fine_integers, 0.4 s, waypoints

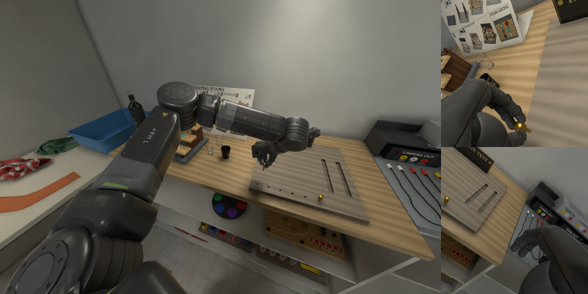R 400 -301 232, 8 2 -100, 96 26 9, 72, tips 15 3 125, 24 90 126, 6 90 125, -10 40 66, -21 39 59. L 526 182 110, 0 0 -100, -55 -83 0, 6, tips 15 -35 124, 24 -56 126, 6 -55 124, -10 -41 57, -22 -41 51. Base. Head 37 34. Camera 85 52 512, 63 50 -59, 60 -80 -3
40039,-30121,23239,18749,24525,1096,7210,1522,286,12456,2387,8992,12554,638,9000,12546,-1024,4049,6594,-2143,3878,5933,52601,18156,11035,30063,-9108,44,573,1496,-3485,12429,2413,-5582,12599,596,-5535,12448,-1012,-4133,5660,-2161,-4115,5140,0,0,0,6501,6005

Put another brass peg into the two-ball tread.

40063,-30068,23307,18857,24472,1066,7207,1527,294,12458,2384,9009,12553,634,9017,12547,-1034,4059,6517,-2163,3871,5866,51895,28435,13261,30630,-6821,71,0,1786,-4850,12013,2170,-4569,12189,638,-5309,12353,-1013,-4333,5560,-2140,-4163,5077,-11,5,-1,6496,6004
